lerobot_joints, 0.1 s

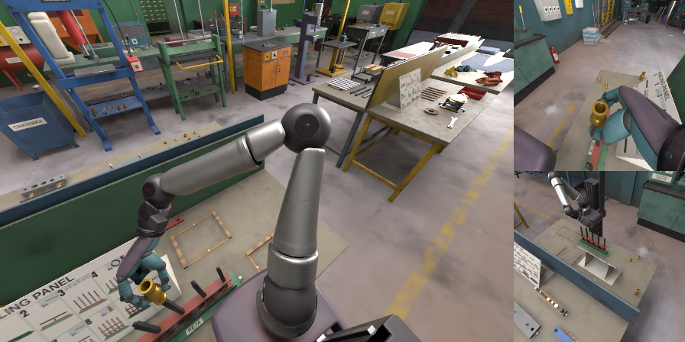R joints 38 40 86 117 11 58 -44, 223 260 356, -57 -6 -82, -10 99 0, 28, tips 16 25 124, 24 66 125, 6 68 125, -10 43 56, -22 42 51. Torso joints 728. Base. Head -31 45. Camera 12 112 856, 61 -37 -71, -52 -86 0
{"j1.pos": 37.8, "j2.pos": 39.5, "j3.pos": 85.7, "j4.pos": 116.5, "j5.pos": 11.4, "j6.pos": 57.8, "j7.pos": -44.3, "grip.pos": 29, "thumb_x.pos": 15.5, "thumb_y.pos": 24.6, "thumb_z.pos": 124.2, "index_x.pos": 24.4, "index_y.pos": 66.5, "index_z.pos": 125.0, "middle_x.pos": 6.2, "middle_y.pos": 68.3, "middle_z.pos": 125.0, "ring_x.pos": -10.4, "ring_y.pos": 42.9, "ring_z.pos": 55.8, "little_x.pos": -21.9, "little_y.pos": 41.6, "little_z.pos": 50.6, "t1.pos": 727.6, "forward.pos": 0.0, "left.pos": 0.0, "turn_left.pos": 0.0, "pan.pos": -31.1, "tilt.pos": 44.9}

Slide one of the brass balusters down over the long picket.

{"j1.pos": 37.7, "j2.pos": 39.0, "j3.pos": 85.9, "j4.pos": 116.8, "j5.pos": 11.2, "j6.pos": 57.0, "j7.pos": -44.4, "grip.pos": 14, "thumb_x.pos": 17.0, "thumb_y.pos": 45.0, "thumb_z.pos": 118.5, "index_x.pos": 22.6, "index_y.pos": 57.9, "index_z.pos": 123.1, "middle_x.pos": 6.0, "middle_y.pos": 58.3, "middle_z.pos": 121.7, "ring_x.pos": -10.2, "ring_y.pos": 42.6, "ring_z.pos": 55.8, "little_x.pos": -21.3, "little_y.pos": 41.2, "little_z.pos": 50.8, "t1.pos": 727.7, "forward.pos": 0.0, "left.pos": 0.0, "turn_left.pos": 0.0, "pan.pos": -31.0, "tilt.pos": 45.0}
